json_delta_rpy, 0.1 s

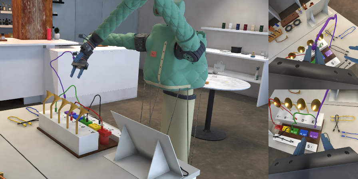R 619 -356 339, 58 27 -77, 42 -91 0, 50. L 704 -209 480, 65 -22 -73, -63 -69 -36, 12. Base. Camera 1687 1411 780, -66 -71 -25, -74 67 6

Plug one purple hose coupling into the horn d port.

{"left": {"position": {"x": -1.4, "y": 1.2, "z": 4.0}, "grip": 0.00}}
